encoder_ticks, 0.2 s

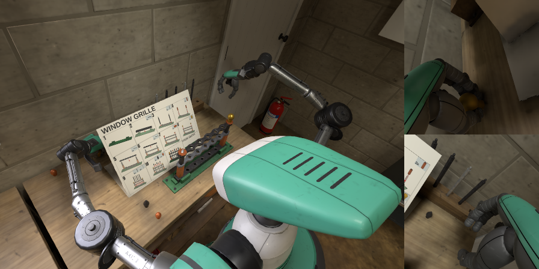R joints 8 107 29 103 100 -71 22, 522 -385 274, 2 2 -100, 100 1 2, 35, tips 15 22 124, 24 72 125, 6 72 125, -10 40 66, -21 39 59. L joints 93 21 -77 37 111 -53 -79, 762 135 18, 35 -1 -94, -25 96 -10, 10, tips 15 -32 124, 24 -56 126, 7 -58 125, -10 -40 61, -21 -39 54. Torso joints 157. Base. Camera 98 321 815, 41 -57 -71, -71 -69 15
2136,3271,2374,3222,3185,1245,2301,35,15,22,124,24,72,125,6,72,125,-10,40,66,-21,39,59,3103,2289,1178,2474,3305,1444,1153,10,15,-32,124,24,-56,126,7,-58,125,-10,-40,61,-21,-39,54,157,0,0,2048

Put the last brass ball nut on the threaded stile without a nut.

2135,3271,2374,3222,3185,1245,2301,35,14,21,124,24,71,126,6,71,125,-10,40,66,-22,40,59,3103,2289,1178,2473,3305,1444,1153,0,17,-48,119,22,-47,122,6,-51,122,-10,-40,59,-20,-38,57,157,0,0,2048
